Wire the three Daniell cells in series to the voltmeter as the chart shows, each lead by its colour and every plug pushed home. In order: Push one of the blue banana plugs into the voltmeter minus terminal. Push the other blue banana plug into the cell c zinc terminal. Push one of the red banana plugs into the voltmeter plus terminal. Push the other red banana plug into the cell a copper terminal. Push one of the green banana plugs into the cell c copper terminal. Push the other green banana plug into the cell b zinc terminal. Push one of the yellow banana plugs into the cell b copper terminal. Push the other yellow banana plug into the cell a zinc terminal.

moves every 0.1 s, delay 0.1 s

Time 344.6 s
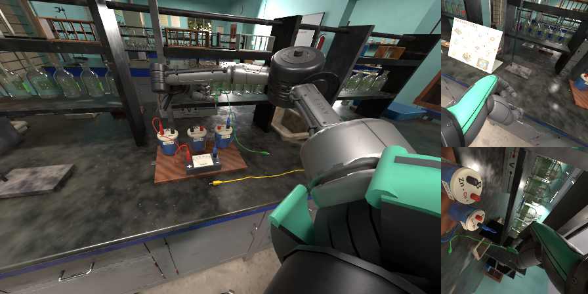C536 R493549392591536522473509596002t516533624i516556625m506545564r490543557l478541552e536515333 L375565256541570558582500443016t515475624i515431626m506456574r490460566l478461560e412589163 E459533

B484464499
B487469500
B491480500
hold
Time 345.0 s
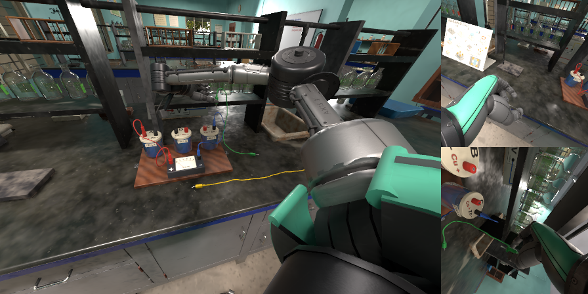C536 R493549392590537521473509596002t516533624i516556625m506545564r490543557l478541552e533515333 L375563256540571558582501443016t515475624i515431626m506456574r490460566l478461560e409589163 E459533

hold
hold
hold
hold
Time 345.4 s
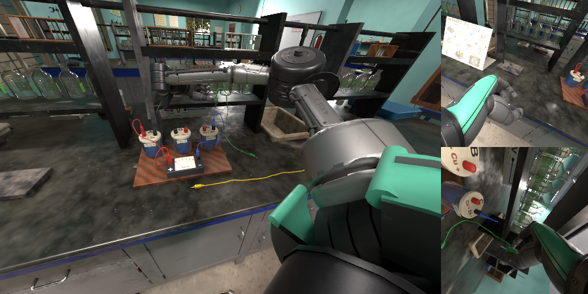C536 R493549392591536522473509596002t516533624i516556625m506545564r490543557l478541552e537515334 L375564256541570558582500443016t515475624i515431626m506456574r490460566l478461560e412589164 E459533

hold
hold
hold
hold
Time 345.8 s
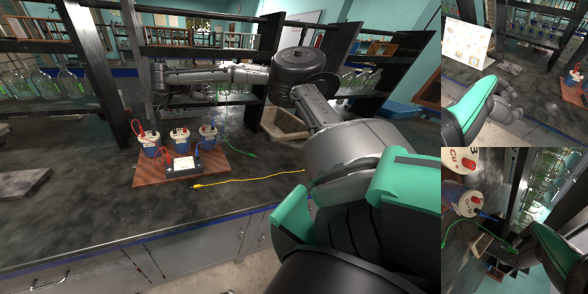C536 R493549392591536521473509596002t516533624i516556625m506545564r490543557l478541552e536515333 L375564256541571558582500443016t515475624i515431626m506456574r490460566l478461560e411589163 E459533

hold
hold
hold
hold
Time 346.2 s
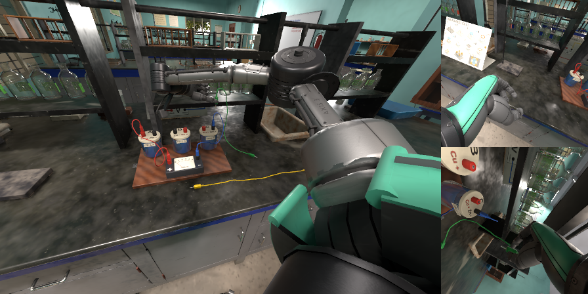C536 R493549392591536522473509596002t516533624i516556625m506545564r490543557l478541552e536515333 L375564256541570558582500443016t515475624i515431626m506456574r490460566l478461560e411589163 E459533

hold
R495507506
R489515513
R483523521
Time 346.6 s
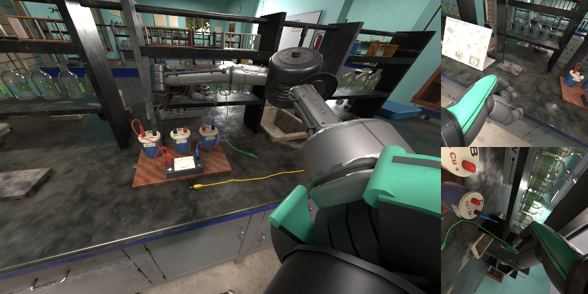C536 R492551394591536521474509596002t516533624i516556625m506545564r490543557l478541552e535515334 L375564256541570558582500443016t515475624i515431626m506456574r490460566l478461560e411589163 E459533

R479527525t500509497i501491497
R478531526t500510497i501490497
R479532524501499500500t501512497i502488496m500500499r500500499l500501499
R485530518t501513496i502486495
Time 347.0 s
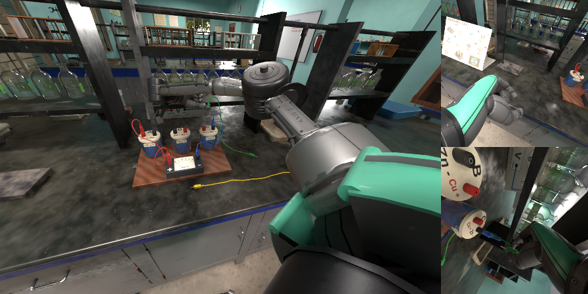C536 R484562403591536521474510596002t516534624i516556626m506545564r490543557l478541552e523522333 L375564256541571558582500443016t515475624i515431626m506456574r490460566l478461560e412589163 E459533

R491527511t502515495i503485494
R497522505i503484494
R499516501
R500508500t501510497i501489496
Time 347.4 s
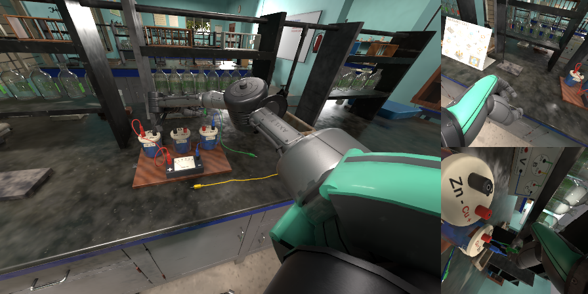C536 R481573407591536521474509596002t516534624i517556626m506545563r490543556l478542551e515530332 L375564256541570558582500443016t515475624i515431626m506456574r490460566l478461560e411589163 E459533

R500503500t500506498i500493497
hold
Rt501507498m500500501r500500501l501500501
Ri501493498
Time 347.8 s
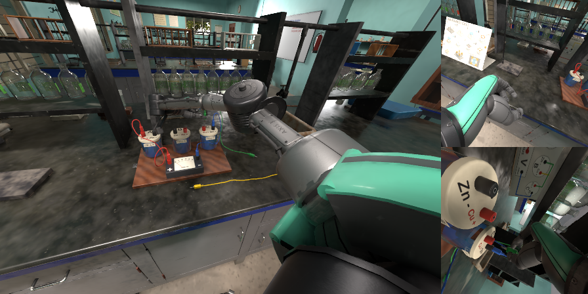C536 R480574408591536522473509596003t516533624i516556625m506545563r490543556l478542551e514531332 L375564256541570558582500443016t515475624i515431626m506456574r490460566l478461560e411589163 E459533

hold
hold
R501499500
hold
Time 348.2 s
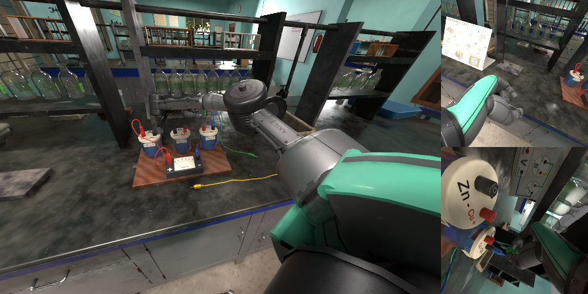C536 R480574408591536522473509596003t516533624i516556626m506545564r490543557l479542552e514531332 L375564256541570558582500443016t515475624i515431626m506456574r490460566l478461560e411589163 E459533

hold
hold
R500501499
R499503499501500501500e499497499
R499504499
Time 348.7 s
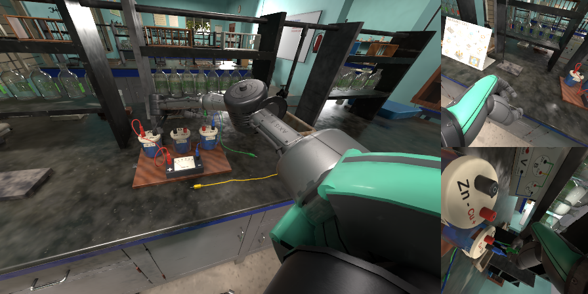C536 R481574407590537522473509596003t516533624i516556626m506545564r490543557l479542552e515531333 L375564256541570558582500443016t515475624i515431626m506456574r490460566l478461560e411589163 E459533

R498504498501500501500
R498505498501500501500
R498505498501500501500
R498505499501500501500
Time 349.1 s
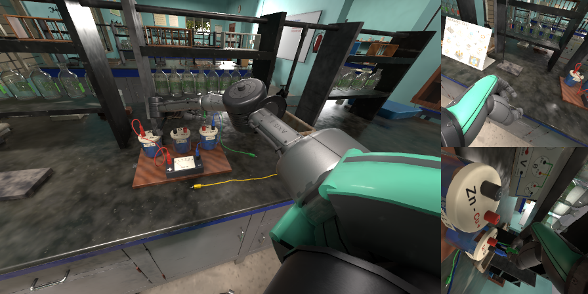C536 R480576407590537523473507596003t516533624i516556626m506545564r490543557l479542552e514531332 L375564256541570558582500443016t515475624i515431626m506456574r490460566l478461560e411589163 E459533

R498504498501500501500
R499504499
R500505499
R500505500
